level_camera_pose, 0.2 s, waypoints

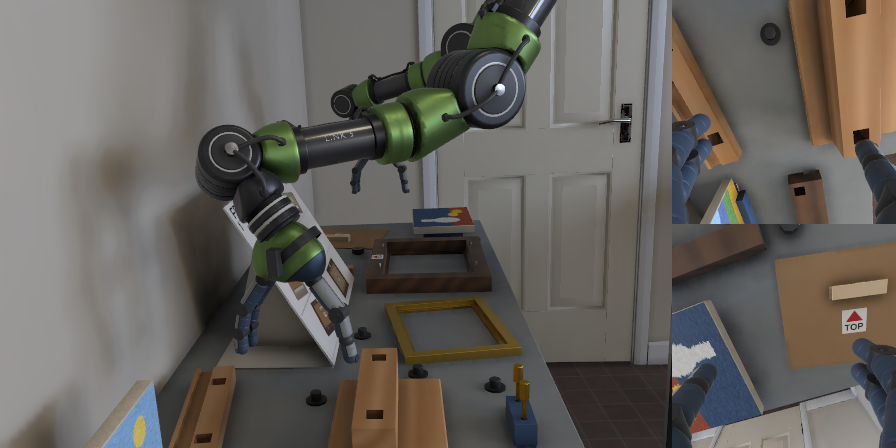R 94 338 1705, 0 100 0, -94 0 33, 116, tips 0 -67 146, 12 66 147, -12 66 147. L -70 340 758, 0 100 0, 92 0 -38, 124, tips 0 71 146, 12 -70 147, -12 -70 147. Base. Camera 476, -1 24 97, 100 6 0
R523585676500600500406500533116t500500500i500500500m500500500 L483585439500600500592500462124t500500500i500500500m500500500 B500500500

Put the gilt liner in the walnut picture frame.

R524584676500600500406500533099t500510499i500490499m500490499 L488587447500600500580500440116t500495500i500504500m500504500
